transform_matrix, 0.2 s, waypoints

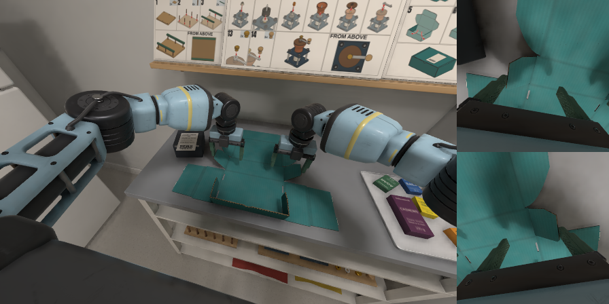R 609 -100 65, 1 2 -100, -2 -100 -2, 101. L 612 134 66, 0 -2 -100, 0 -100 2, 101. Base. Head 14 44. Camera 167 19 517, 70 17 -69, 24 -97 0
right matrix: 1.000 -0.019 0.005 0.609 -0.019 -1.000 0.025 -0.100 0.005 -0.025 -1.000 0.065; gripper: 0.101
left matrix: 1.000 -0.003 -0.003 0.612 -0.003 -1.000 -0.019 0.134 -0.003 0.019 -1.000 0.066; gripper: 0.101
base: 0.000 0.000 0.000
head: 0.242 0.761

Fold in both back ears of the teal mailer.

right matrix: 1.000 -0.011 0.001 0.608 -0.011 -0.989 0.149 -0.072 -0.001 -0.149 -0.989 0.076; gripper: 0.091
left matrix: 1.000 -0.011 -0.008 0.611 -0.013 -0.989 -0.145 0.107 -0.006 0.145 -0.989 0.077; gripper: 0.091
head: 0.239 0.761
